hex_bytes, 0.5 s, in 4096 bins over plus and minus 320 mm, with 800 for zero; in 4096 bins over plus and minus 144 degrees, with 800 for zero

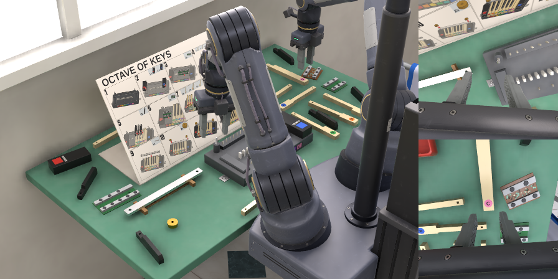R 291 1054 1855, 0 100 0, 71 0 71, 35. L -5 1015 1430, -8 100 -2, 94 8 33, 51. Base. Camera 1132, -1 59 81, 100 2 0

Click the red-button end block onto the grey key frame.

800800800800800800AF77A846A8638278228E0893800800800
